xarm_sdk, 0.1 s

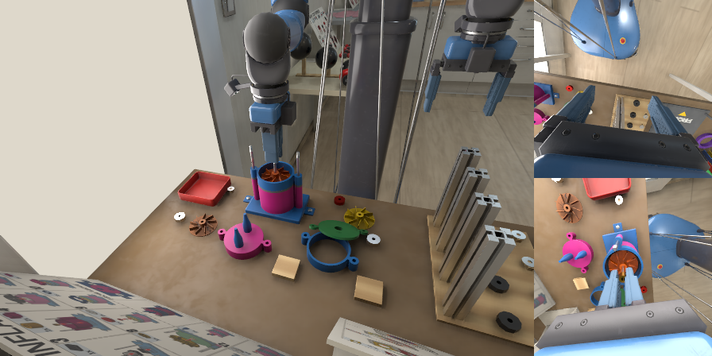R 368 -168 149, 0 -2 -100, -100 1 0, 13. L 212 171 215, 0 0 -100, 0 100 0, 94. Base. Camera 830 22 462, -73 -33 -60, -36 93 -8
right.set_servo_cartesian([367.9, -167.5, 149.4, -179.8, -1.1, -90.4])
right.set_gripper_position(119)
left.set_servo_cartesian([212.4, 171.0, 215.2, 180.0, 0.0, -180.0])
left.set_gripper_position(850)
base.move(0.0, 0.0, 0.0)

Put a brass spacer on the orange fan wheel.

right.set_servo_cartesian([368.1, -165.6, 145.2, -179.7, -3.6, -90.4])
right.set_gripper_position(90)
left.set_servo_cartesian([212.5, 171.1, 215.1, 180.0, 0.0, -180.0])
base.move(0.1, 0.1, 0.0)
